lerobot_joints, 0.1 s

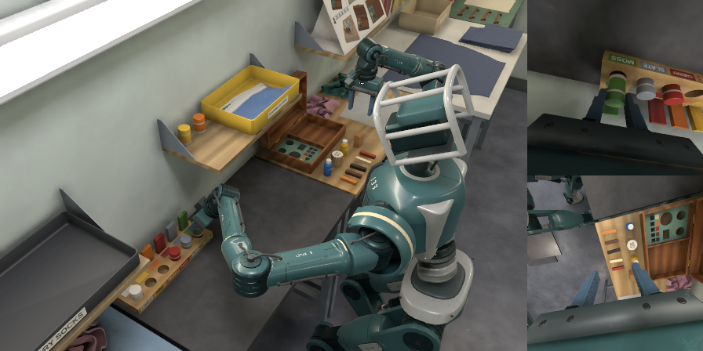R joints 134 69 -94 117 -57 116 -35, 311 -304 1082, 0 -1 -100, 100 -1 0, 58. L joints 95 53 -99 101 63 -62 57, 586 255 875, 57 0 -82, 0 100 0, 32. Torso joints 286. Base. Camera -134 1045 1958, 40 -65 -65, -85 -52 0
{"right_j1.pos": 134.4, "right_j2.pos": 68.9, "right_j3.pos": -93.7, "right_j4.pos": 116.7, "right_j5.pos": -56.9, "right_j6.pos": 115.6, "right_j7.pos": -34.8, "right_grip.pos": 53, "left_j1.pos": 95.0, "left_j2.pos": 52.6, "left_j3.pos": -99.3, "left_j4.pos": 101.1, "left_j5.pos": 63.1, "left_j6.pos": -62.5, "left_j7.pos": 56.6, "left_grip.pos": 29, "t1.pos": 286.0, "forward.pos": 0.0, "left.pos": 0.0, "turn_left.pos": 0.0}

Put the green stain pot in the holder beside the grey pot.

{"right_j1.pos": 134.4, "right_j2.pos": 68.9, "right_j3.pos": -93.7, "right_j4.pos": 116.7, "right_j5.pos": -56.9, "right_j6.pos": 115.5, "right_j7.pos": -34.8, "right_grip.pos": 53, "left_j1.pos": 94.3, "left_j2.pos": 52.4, "left_j3.pos": -99.5, "left_j4.pos": 100.9, "left_j5.pos": 62.6, "left_j6.pos": -62.0, "left_j7.pos": 56.9, "left_grip.pos": 20, "t1.pos": 286.0, "forward.pos": 0.0, "left.pos": 0.0, "turn_left.pos": 0.0}
